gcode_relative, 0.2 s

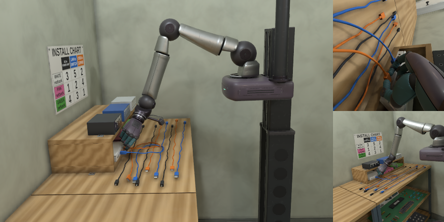R 603 150 37, 55 3 -83, -6 100 0, 4, tips 20 34 106, 19 60 108, 7 45 62, -10 43 56, -22 42 51. Base. Camera 341 1432 496, 5 -97 -22, -100 -4 -5

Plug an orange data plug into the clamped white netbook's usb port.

G91 G1 X1.9 Y-0.4 Z-0.1 A0.0 B0.0 C0.0 S0.0
